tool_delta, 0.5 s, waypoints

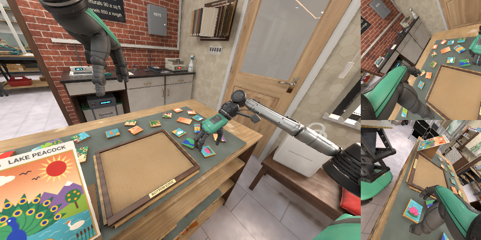R 145 349 383, 0 100 0, -93 0 -36, 78, tips 15 0 124, 24 92 126, 6 94 125, -10 40 67, -21 39 59. L -155 84 293, 0 100 0, 2 0 -100, 96, tips 15 11 123, 24 -104 124, 6 -105 125, -10 -40 66, -21 -39 60. Base. Camera 406, 4 52 85, 100 -7 0

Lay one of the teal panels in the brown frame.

R500500507500500500491t500504500i500497500m500497500r500501499l500500501 L387521593499501579500t500500501i500500500m500500500r500500499l500500500 B500500500
